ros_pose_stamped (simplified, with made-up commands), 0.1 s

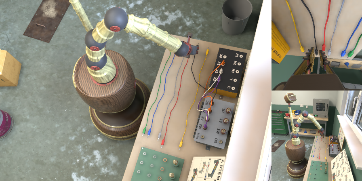R 593 143 47, 24 45 -86, -96 24 -14, 19. Camera 609 -799 1788, -19 35 -92, 98 9 -17
pose: {position: {x: 0.5931, y: 0.1428, z: 0.0475}, orientation: {x: -0.606, y: 0.751, z: 0.105, w: 0.242}}
gripper: {position: 0.0191}

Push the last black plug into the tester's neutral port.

pose: {position: {x: 0.5971, y: 0.1540, z: 0.0412}, orientation: {x: -0.605, y: 0.751, z: 0.105, w: 0.242}}
